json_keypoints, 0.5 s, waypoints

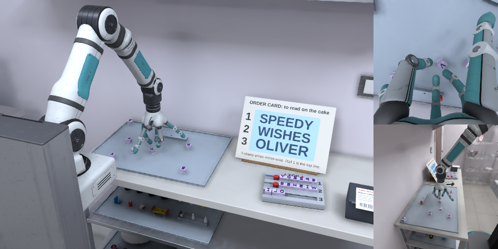R 558 -47 64, 0 -1 -100, 62 78 0, 32, tips 0 -24 147, 107 -35 135, 14 20 146, -13 20 146, -112 -36 129. Base. Camera -716 -707 860, 83 34 -45, 37 -93 -2
{"arm": {"points": [557.4, -46.2, 183.5, 541.6, -67.3, 63.6, 573.7, -26.6, 63.4], "thumb": [0.0, -23.7, 146.7], "index": [106.8, -34.9, 134.6], "middle": [13.7, 19.8, 146.3], "ring": [-13.5, 19.8, 146.1], "little": [-112.4, -36.3, 128.9]}, "base": [0.0, 0.0, 0.000]}

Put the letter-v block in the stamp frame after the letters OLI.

{"arm": {"points": [564.2, -23.4, 170.3, 550.2, -45.5, 50.4, 577.6, -1.6, 50.2], "index": [109.8, -35.9, 131.8], "middle": [13.4, 19.9, 146.3], "ring": [-12.9, 19.5, 146.1], "little": [-111.9, -36.5, 129.3]}, "base": [-0.1, -0.1, -0.001]}
